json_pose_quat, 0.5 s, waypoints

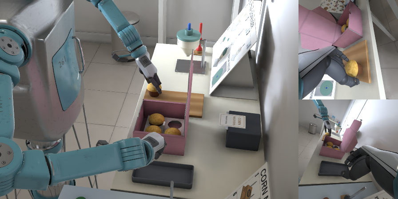R 408 -226 990, -9 32 -94, 52 82 23, 25, tips 15 26 125, 21 67 125, 4 67 126. L 359 304 875, 27 21 -94, -61 79 0, 46, tips 15 -5 124, 15 -88 126, 6 -43 74. Base. Camera 518 -1046 1785, -11 81 -58, 99 13 0
{"right": {"position": [0.408, -0.226, 0.990], "rotation": [0.084, -0.259, -0.951, -0.144], "gripper": 0.025, "thumb": [0.015, 0.026, 0.125], "index": [0.021, 0.067, 0.125], "middle": [0.004, 0.067, 0.126]}, "left": {"position": [0.359, 0.304, 0.875], "rotation": [0.163, -0.319, 0.932, 0.055], "gripper": 0.046, "thumb": [0.015, -0.005, 0.124], "index": [0.015, -0.088, 0.126], "middle": [0.006, -0.043, 0.074]}, "base": [0.000, 0.000, 0.000]}

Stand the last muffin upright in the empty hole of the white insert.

{"left": {"position": [0.359, 0.304, 0.870], "gripper": 0.038, "thumb": [0.015, -0.011, 0.124], "index": [0.015, -0.083, 0.126]}}
